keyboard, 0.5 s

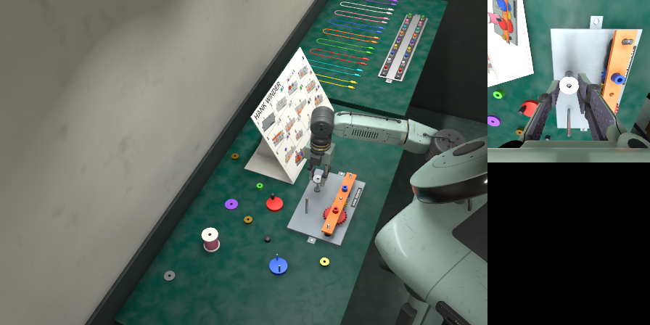R 169 1279 1129, -1 100 0, 90 0 -43, 31. Base. Camera 1361, -4 73 69, 100 6 0

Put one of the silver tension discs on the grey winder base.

> f13 x29
